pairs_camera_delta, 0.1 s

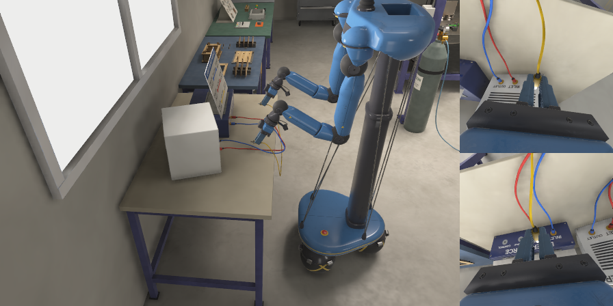R 209 -307 2288, -45 68 58, -14 58 -80, 15. L 146 -65 1954, -45 70 56, -10 58 -81, 15. Base. Camera 1269, -4 -81 -58

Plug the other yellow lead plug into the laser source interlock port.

R: position x=-32 y=+3 z=+46 rotation rx=-0.4 ry=+0.1 rz=-1.9 grip=-15 | L: position x=-35 y=+17 z=+28 rotation rx=-0.1 ry=-3.0 rz=-4.0 grip=-15 | base forward=+0 left=+0 turn_left=+0.0
